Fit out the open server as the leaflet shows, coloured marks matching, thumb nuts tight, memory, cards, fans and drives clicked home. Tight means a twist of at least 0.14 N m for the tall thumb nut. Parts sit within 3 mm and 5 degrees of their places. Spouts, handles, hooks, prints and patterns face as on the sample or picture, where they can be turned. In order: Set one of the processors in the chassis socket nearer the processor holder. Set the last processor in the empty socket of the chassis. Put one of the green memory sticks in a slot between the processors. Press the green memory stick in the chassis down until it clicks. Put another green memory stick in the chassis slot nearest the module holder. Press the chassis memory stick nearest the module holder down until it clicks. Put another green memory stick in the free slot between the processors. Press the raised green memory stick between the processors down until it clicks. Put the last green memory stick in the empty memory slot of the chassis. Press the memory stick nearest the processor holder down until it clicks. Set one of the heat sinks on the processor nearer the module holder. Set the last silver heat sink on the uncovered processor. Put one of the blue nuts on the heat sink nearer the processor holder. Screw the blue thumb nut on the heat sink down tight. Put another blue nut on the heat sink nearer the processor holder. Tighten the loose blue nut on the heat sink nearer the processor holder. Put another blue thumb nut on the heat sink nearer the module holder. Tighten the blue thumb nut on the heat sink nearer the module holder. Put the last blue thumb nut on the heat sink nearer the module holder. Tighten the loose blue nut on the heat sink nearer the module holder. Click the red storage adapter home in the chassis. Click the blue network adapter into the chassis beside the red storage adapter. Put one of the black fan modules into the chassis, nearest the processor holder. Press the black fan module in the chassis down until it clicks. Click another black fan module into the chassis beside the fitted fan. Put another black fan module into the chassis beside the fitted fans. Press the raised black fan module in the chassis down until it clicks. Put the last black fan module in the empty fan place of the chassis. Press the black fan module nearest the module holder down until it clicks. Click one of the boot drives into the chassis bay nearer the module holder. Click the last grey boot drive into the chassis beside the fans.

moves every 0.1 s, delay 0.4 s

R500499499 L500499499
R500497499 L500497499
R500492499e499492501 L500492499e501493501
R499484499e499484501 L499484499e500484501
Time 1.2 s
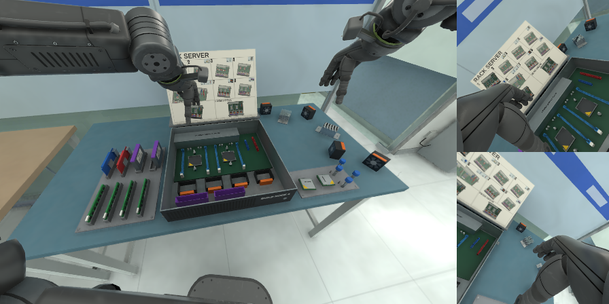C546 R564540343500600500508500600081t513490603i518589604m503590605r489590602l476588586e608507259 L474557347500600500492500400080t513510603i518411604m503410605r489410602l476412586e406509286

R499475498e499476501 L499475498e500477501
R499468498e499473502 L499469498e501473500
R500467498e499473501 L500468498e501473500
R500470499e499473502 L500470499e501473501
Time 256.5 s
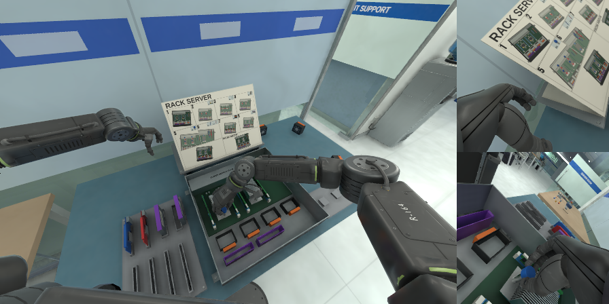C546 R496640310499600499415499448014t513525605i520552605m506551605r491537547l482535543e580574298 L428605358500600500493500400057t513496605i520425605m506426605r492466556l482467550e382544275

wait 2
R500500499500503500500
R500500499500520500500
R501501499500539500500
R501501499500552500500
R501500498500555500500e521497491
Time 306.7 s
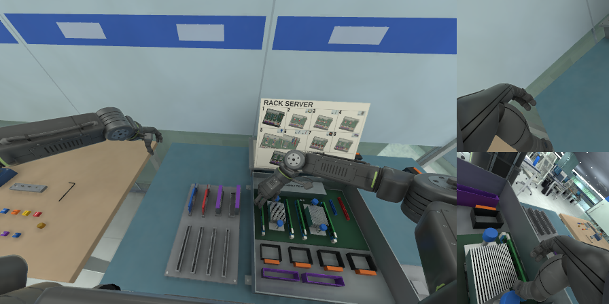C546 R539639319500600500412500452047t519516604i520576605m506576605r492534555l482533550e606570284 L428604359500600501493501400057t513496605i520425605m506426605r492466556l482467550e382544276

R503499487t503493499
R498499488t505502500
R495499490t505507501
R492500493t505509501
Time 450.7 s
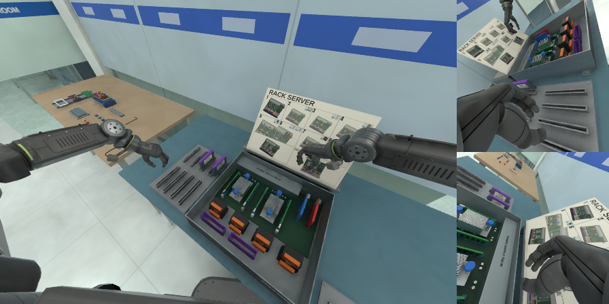C546 R573608340499600500457500590018t513524604i520554606m505555605r492534555l482533550e623543260 L428621349501600500401501483025t513479604i520442605m506441605r492466556l482467550e384553280

R520495504500515499500
R510497502500507499500
hold
hold
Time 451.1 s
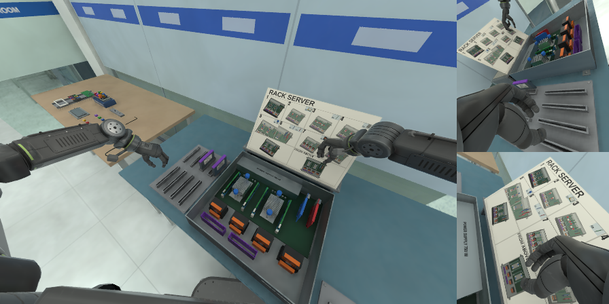C546 R590605344499600500498500600018t513524604i520554606m505555605r492534555l482533550e625544256 L428621349501600500401501483025t513479604i520442605m506441605r492466556l482467550e384553280

hold
hold
hold
R499500499
R498501498 L501499498
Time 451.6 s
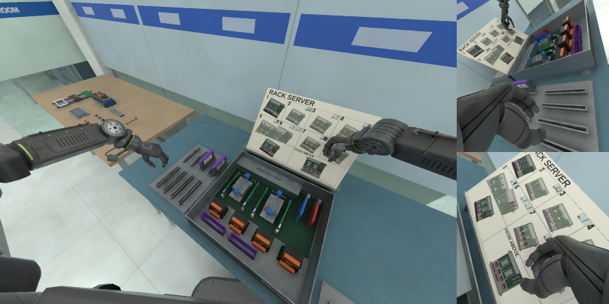C546 R594604345500600500508500600018t513524604i520554606m505555605r492534555l482533550e625544255 L428621349501600500401501483025t513479604i520442605m506441605r492466556l482467550e384553280

hold
hold
R500499499
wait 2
B500502497
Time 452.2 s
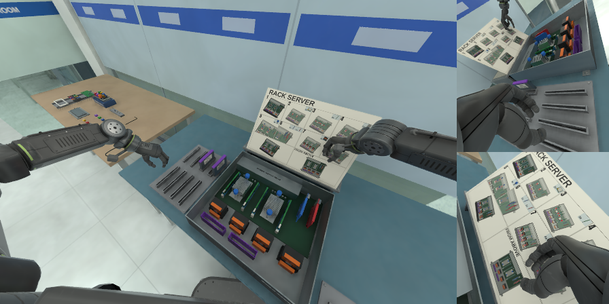C546 R593604345500600500508500600018t513524604i520554606m505555605r492534555l482533550e625544256 L428621348501600500401501483025t513479604i520442605m506441605r492466556l482467550e384553280

B499507490
B497514478
B495523466
B494531455
L497500498500500500500 B494537446
B494542437
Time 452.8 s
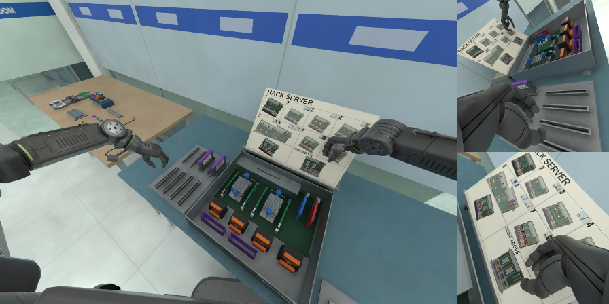C546 R593604345500600500508500600018t513524604i520554606m505555605r492534555l482533550e625544256 L428621348501600500401501483025t513479604i520442605m506441605r492466556l482467550e384553279

B493547430
B492551424
B492554420
B492555418
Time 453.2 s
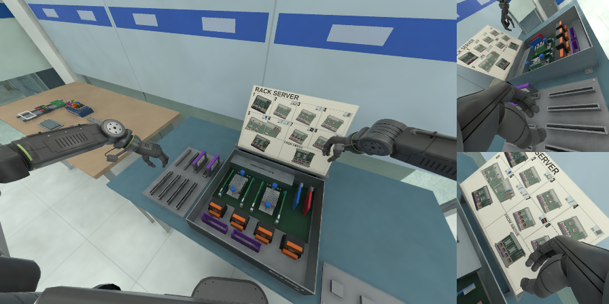C546 R593604345500600500508500600018t513524604i520554606m505555605r492534555l482533550e626544259 L428621348501600500401501483025t513479604i520442605m506441605r492466556l482467550e385553278

B492555419
B493554421
B493551424
B493547430
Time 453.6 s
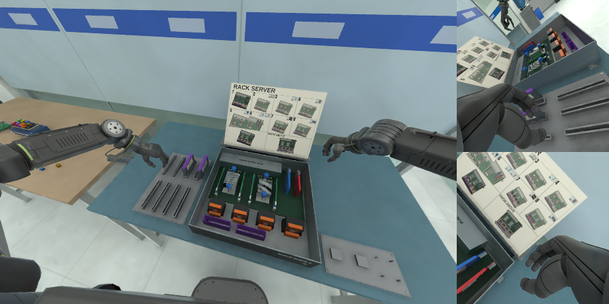C546 R593604345500600500508500600018t513524604i520554606m505555605r492534555l482533550e627544260 L428621348500600500401500483025t513479604i520442605m506441605r492466556l482467550e385553277

B493542437
B494537445
B495530455
B496523466
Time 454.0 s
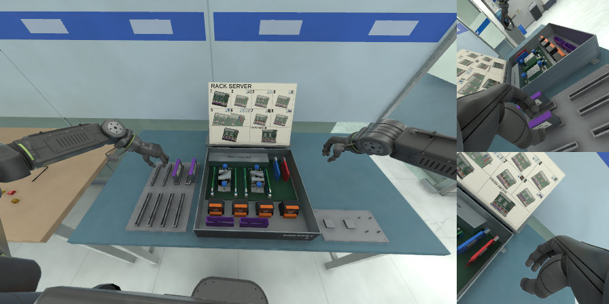C546 R593604345500600500508500600018t513524604i520554606m505555605r492534555l482533550e627544260 L429621349501600500401501483025t513479604i520442605m506441605r492466556l482467550e386553278

B497515478
B498507489
hold
hold
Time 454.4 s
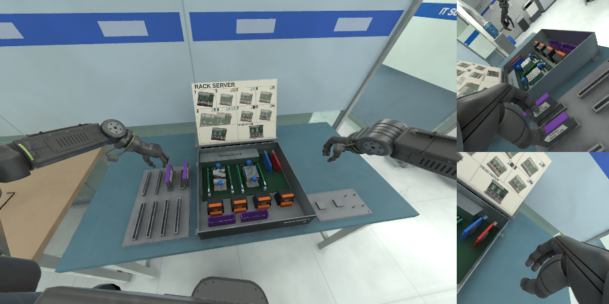C546 R593604345500600500508500600018t513524604i520554606m505555605r492534555l482533550e627544258 L429621349501600500401501483025t513479604i520442605m506441605r492466556l482467550e386553279

hold
hold
hold
L498511500
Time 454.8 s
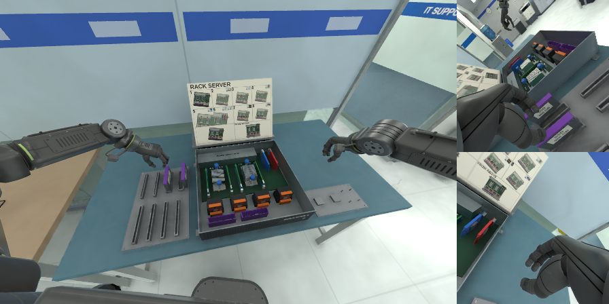C546 R593604345500600500508500600018t513524604i520554606m505555605r492534555l482533550e626544256 L429621348500600500401500483025t513479604i520442605m506441605r492466556l482467550e385553280

L498522502
L498530503
L498528504
L499519502
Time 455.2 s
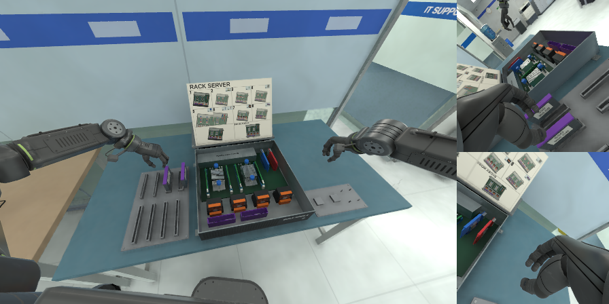C546 R593604345500600500508500600018t513524604i520554606m505555605r492534555l482533550e625544256 L428621348500600500401500483025t513479604i520442605m506441605r492466556l482467550e384553280

hold
L500502499
hold
hold
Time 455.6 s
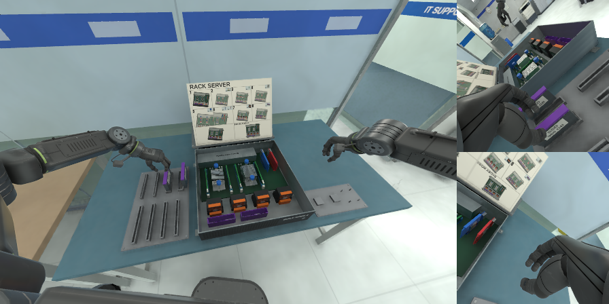C546 R593604345500600500508500600018t513524604i520554606m505555605r492534555l482533550e625544255 L427631350501600500401500483025t513479604i520442605m506441605r492466556l482467550e386557283

L503505500
L506511500500499501500
L506516499
L504517499
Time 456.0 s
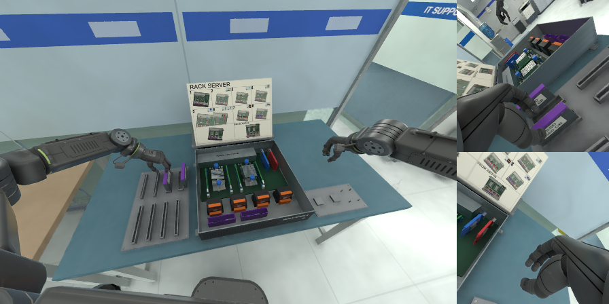C546 R593604345500600500508500600018t513524604i520554606m505555605r492534555l482533550e625544256 L427632350500600500401500483025t513479604i520442605m506441605r492466556l482467550e387558283

L502516499
L500513499
L499509499
hold
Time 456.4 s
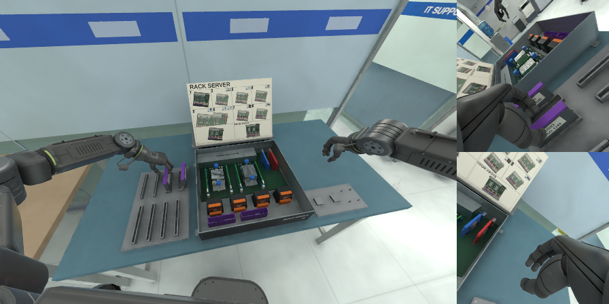C546 R593604345500600500508500600018t513524604i520554606m505555605r492534555l482533550e625544256 L429636350500600500402500482025t513479604i520442605m506441605r492466556l482467550e388559284

hold
hold
L501499499501501500500t500498500i500501500m500502500
L501498498t500496500i500504500m500504500e501497502
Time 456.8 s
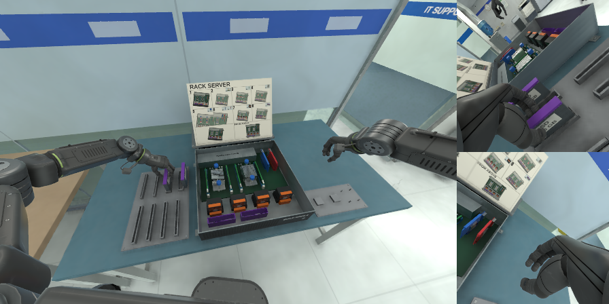C546 R593604345500600500508500600018t513524604i520554606m505555605r492534555l482533550e625544256 L429641350500600500402500482025t513479604i520442605m506441605r492466556l482467550e389562285

Lm500504500
Lt500497500i500504500m500505500
Lt500497500i500504500m500505500
Lm500505500
Lt500497500i500504500m500505500
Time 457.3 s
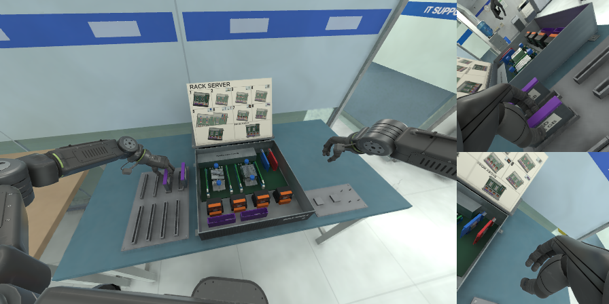C546 R593604345500600500508500600018t513524604i520554606m505555605r492534555l482533550e625544256 L429641350500600501401500483020t513477604i520444605m506444605r492466556l482467550e389562286

Lt500502500i500504500m499500500
Li500504500
Lt501490497i499503499m499505498r500500499
Lt503470488i498511495m499515493r500500498l500500498
